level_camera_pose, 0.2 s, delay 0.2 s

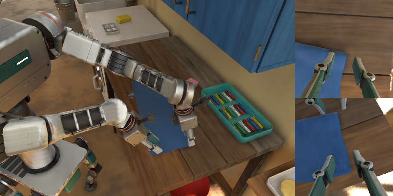R 33 730 518, 55 83 12, 21 0 -98, 40. L 168 731 554, 23 97 5, 21 0 -98, 40. Camera 792, 0 68 73, 100 0 0
R508682380555583512521500402040 L542683388523597505521500402040

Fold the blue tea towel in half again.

R508683380554583512522500402040 L542683388524597505521500402040
